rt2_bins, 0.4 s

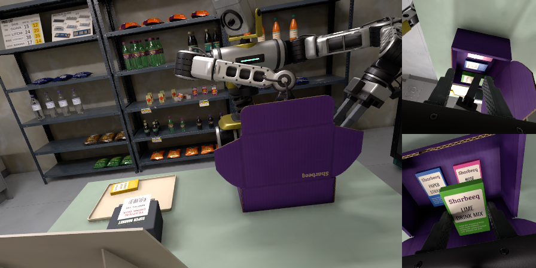R 511 14 122, 25 -2 -97, 4 100 -1, 54. L 485 169 191, -6 -59 -81, 100 -8 -2, 44. Base. Camera 1125 -210 457, -93 -3 -35, 2 99 -15

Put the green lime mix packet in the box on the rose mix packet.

0 128 135 121 128 128 128 137 128 128 128 128 128 128 152 128 128 128
